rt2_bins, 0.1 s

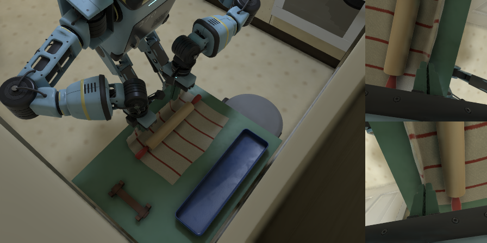R 355 -358 51, -2 0 -100, 100 -1 -2, 2. L 356 -189 55, -2 -30 -95, -100 0 2, 2. Base. Camera 782 -648 975, -32 38 -87, 77 64 0

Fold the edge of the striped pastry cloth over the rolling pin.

0 139 129 131 128 128 128 255 140 128 130 128 128 128 248 128 128 128
